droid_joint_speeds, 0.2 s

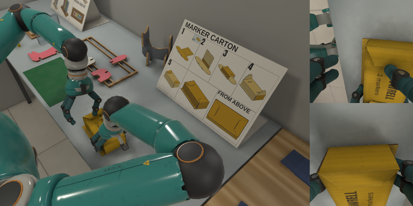R joints 132 70 -99 134 -86 49 97, 389 -50 26, 2 37 -93, -99 11 2, 80, tips 0 -52 145, 12 46 147, -12 46 146. L joints 124 64 -76 125 -66 79 80, 362 63 75, -21 -16 -96, 97 -14 -19, 65, tips 0 42 145, 12 -41 147, -12 -41 147. Torso joints 305. Base. Camera 158 -535 712, 47 52 -71, 74 -68 -1

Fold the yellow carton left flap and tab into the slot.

[0.00, 0.00, 0.00, 0.00, 0.00, 0.00, 0.00, 0.48, 0.000, 0.000, 0.000, 0.000, 0.000, 0.000, 0.000, 0.000, 0.000, -0.01, -0.01, -0.01, 0.02, -0.02, -0.02, 0.02, 0.48, 0.000, 0.000, 0.000, 0.000, 0.000, 0.000, 0.000, 0.000, 0.000, 0.000, 0.000, 0.000, 0.00]
